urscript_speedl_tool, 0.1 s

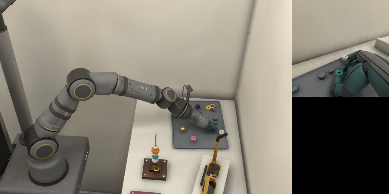R 247 996 1016, 58 71 40, 56 0 -83, 8, tips 14 24 90, 15 52 91, 6 37 59. Base. Camera 1824, 0 65 76, 100 0 0

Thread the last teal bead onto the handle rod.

speedl(in_tool([0.044, 0.007, -0.119, -0.03, 0.00, 0.03]), a=5)
rq_move(255)
set_thumb([0.000, 0.000, 0.000])
set_index([0.002, -0.015, -0.002])
set_middle([0.000, 0.000, 0.000])
set_base([0.000, 0.000, 0.00])
